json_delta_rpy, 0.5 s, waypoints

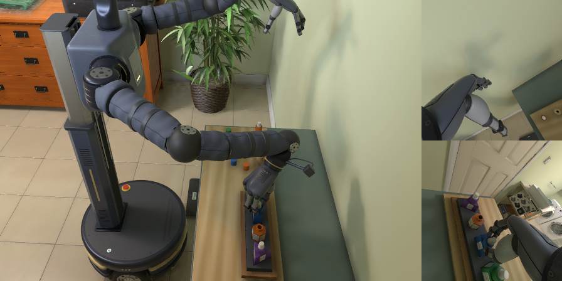R 542 -410 105, 0 1 -100, -74 -67 0, 21, tips 16 28 124, 24 65 125, 6 64 125, -11 43 56, -22 42 51. L 625 76 451, 0 0 -100, -100 0 0, 96, tips 15 12 123, 21 -106 124, 4 -106 125, -13 -107 122, -28 -104 102. Base. Camera 399 -1105 985, -1 75 -66, 100 3 2

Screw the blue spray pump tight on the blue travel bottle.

{"right": {"position": {"x": -0.3, "y": -0.1, "z": 0.3}, "rotation": {"roll": 0.1, "pitch": 0.1, "yaw": -1.8}, "grip": 0.33, "thumb": {"thumb_x": -0.2, "thumb_y": -4.8, "thumb_z": 0.2}, "index": {"index_x": 0.0, "index_y": 4.6, "index_z": 0.0}, "middle": {"middle_x": 0.0, "middle_y": 6.1, "middle_z": 0.1}, "ring": {"ring_x": -0.1, "ring_y": -0.4, "ring_z": 0.9}, "little": {"little_x": 0.7, "little_y": -0.8, "little_z": 0.7}}, "left": {"position": {"x": -0.1, "y": -0.1, "z": -0.2}}, "base": {"forward": 0.1, "left": 0.0, "turn_left": 0.0}}
